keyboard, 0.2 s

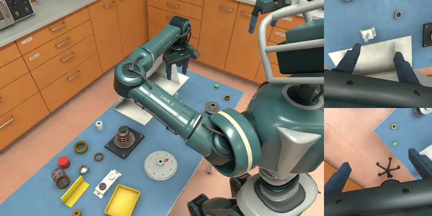R 413 491 933, 0 100 0, -88 0 -47, 110. L 60 623 793, -1 100 0, -86 0 -50, 63. Base. Camera 868, 0 72 69, 100 0 0

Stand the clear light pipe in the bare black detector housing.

R> d4 L> d10 f39 w20 q1 x20
